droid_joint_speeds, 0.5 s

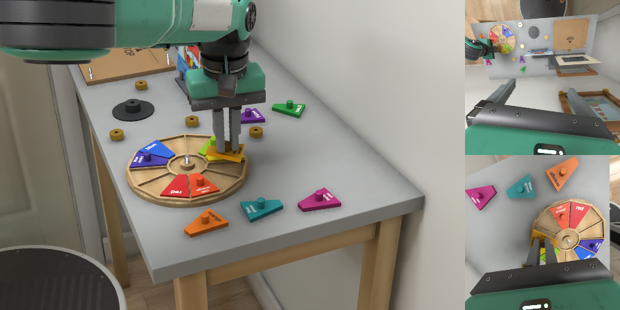R joints 110 49 -123 116 -85 69 147, 512 -242 860, 0 0 -100, -99 -10 0, 11. L joints 138 22 -99 79 -48 107 -120, 516 86 1308, 0 0 -100, 0 100 0, 110. Torso joints 556. Camera 425 -1093 1383, 9 84 -54, 99 -13 -2

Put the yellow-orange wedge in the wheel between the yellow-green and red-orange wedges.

[-0.10, -0.01, -0.03, -0.02, -0.10, -0.08, 0.01, 1.00, 0.00, 0.00, 0.00, 0.00, 0.00, 0.00, 0.00, 0.00, 0.000]
